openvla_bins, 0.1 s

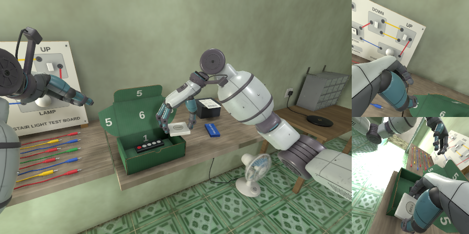R 11 35 635, 0 89 47, -98 10 -19, 69, tips 21 14 153, 30 103 155, 6 104 154. L -291 -55 534, 53 30 79, 77 22 -60, 34, tips 21 -31 153, 30 -85 155, 6 -85 154. Base. Camera 1250, 2 -89 -46

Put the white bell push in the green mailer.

112 132 120 127 117 123 117 128 128 128 128 128 128 128 128 128 128 128 128 128 128 128 74 128 128 128 128 128 128 128 128 128 128 128 128
